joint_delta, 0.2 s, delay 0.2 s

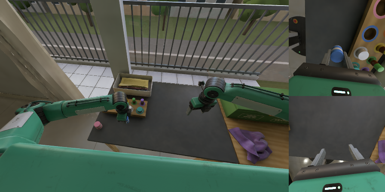R joints 70 60 -85 124 74 -85 51, 456 -261 180, 0 0 -100, 23 -97 0, 80. L joints 49 43 -78 120 56 -90 -16, 423 156 79, -1 0 -100, 100 1 -1, 38. Torso joints 640. Base. Head 5 52. Camera 129 6 721, 61 5 -79, 9 -100 0

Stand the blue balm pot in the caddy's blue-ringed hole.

L518534521457536521427492 B500500500
